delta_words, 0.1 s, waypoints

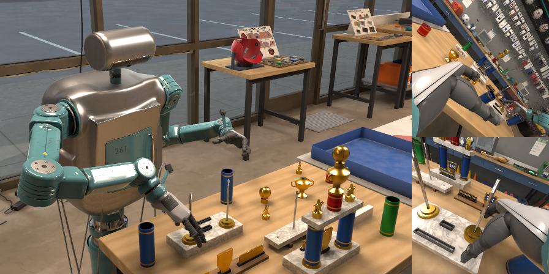R -40 719 1097, 31 92 24, 62 -1 -78, 96, tips 15 -13 123, 21 105 124, 4 106 126. L 95 631 1526, -43 -3 -90, -89 -14 43, 96, tips 15 12 123, 21 -106 124, 4 -106 125. Base. Camera 781, 0 36 93, 100 -1 0

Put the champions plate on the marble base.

R left 1 up 9 near 3t500505501i500491501m500496499 L right 1
